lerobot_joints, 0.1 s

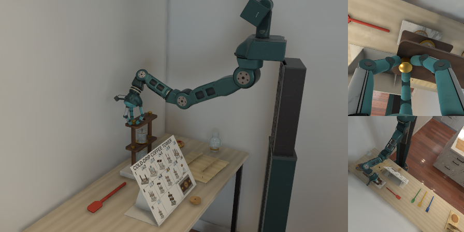R joints 18 55 59 39 -100 116, 643 -114 330, 0 -1 -100, -53 -84 1, 23, tips 0 -21 151, 17 10 151, -17 10 151. Torso joints 756. Base. Camera 153 1765 1094, 13 -93 -35, -99 -15 3
{"j1.pos": 18.2, "j2.pos": 55.2, "j3.pos": 59.3, "j4.pos": 38.9, "j5.pos": -100.2, "j6.pos": 116.3, "grip.pos": 16, "thumb_x.pos": 0.0, "thumb_y.pos": -20.9, "thumb_z.pos": 151.0, "index_x.pos": 17.0, "index_y.pos": 9.8, "index_z.pos": 151.0, "middle_x.pos": -16.9, "middle_y.pos": 9.8, "middle_z.pos": 151.1, "t1.pos": 755.8, "forward.pos": 0.0, "left.pos": 0.0, "turn_left.pos": 0.0}

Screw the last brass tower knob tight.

{"j1.pos": 18.5, "j2.pos": 60.4, "j3.pos": 48.1, "j4.pos": 42.0, "j5.pos": -106.0, "j6.pos": 99.9, "grip.pos": 13, "thumb_x.pos": 0.0, "thumb_y.pos": -18.9, "thumb_z.pos": 151.0, "index_x.pos": 14.0, "index_y.pos": 7.8, "index_z.pos": 150.0, "middle_x.pos": -12.9, "middle_y.pos": 7.8, "middle_z.pos": 150.1, "t1.pos": 755.7, "forward.pos": 0.0, "left.pos": 0.0, "turn_left.pos": 0.0}
